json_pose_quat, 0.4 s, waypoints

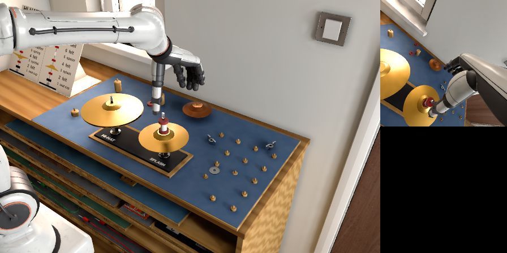R 553 -95 219, 3 -1 -100, 99 10 3, 136, tips 21 -15 175, 30 148 177, 6 148 178, -18 144 173, -40 143 148. Base. Camera -180 -644 752, 68 45 -58, 56 -83 2
{"arm": {"position": [0.553, -0.095, 0.219], "rotation": [0.014, 0.672, 0.740, 0.008], "gripper": 0.136, "thumb": [0.021, -0.015, 0.175], "index": [0.030, 0.148, 0.177], "middle": [0.006, 0.148, 0.178], "ring": [-0.018, 0.144, 0.173], "little": [-0.040, 0.143, 0.148]}, "base": [0.000, 0.000, 0.000]}

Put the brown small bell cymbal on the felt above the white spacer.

{"arm": {"position": [0.560, -0.094, 0.219], "thumb": [0.021, -0.014, 0.176], "index": [0.030, 0.145, 0.177], "ring": [-0.018, 0.149, 0.173], "little": [-0.039, 0.146, 0.146]}}
